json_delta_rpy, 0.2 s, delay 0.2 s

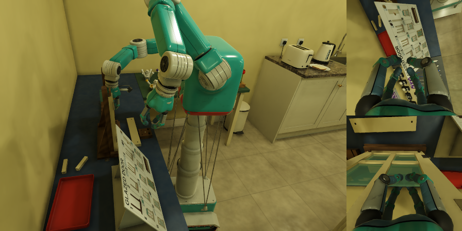R 475 57 1013, 9 0 -100, 55 84 5, 12, tips 0 -12 123, 12 0 123, 0 13 123, -13 0 124. L 275 441 1198, 30 -15 -94, -81 -56 -16, 19, tips 0 16 123, 17 0 123, 0 -16 123, -17 0 123. Base. Camera 279 992 1585, -11 -83 -55, -99 9 7

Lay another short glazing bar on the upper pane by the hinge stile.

{"right": {"grip": 0.17, "index": {"index_x": -2.0, "index_y": 0.0, "index_z": -0.1}}}
